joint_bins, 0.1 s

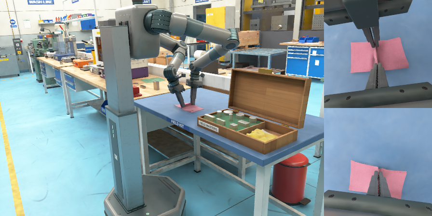R joints 76 15 -124 107 70 -58 -83, 409 -45 26, -12 0 -99, 5 -100 -1, 4. L joints 66 -6 -131 118 -144 90 -35, 322 -48 28, 37 2 -93, 4 -100 0, 3. Torso joints 920. Base. Camera -687 -1520 566, 47 83 -30, 86 -51 -5

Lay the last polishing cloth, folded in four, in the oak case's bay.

130 129 129 131 130 126 129 0 130 128 130 132 131 130 129 8 128 128 128 128
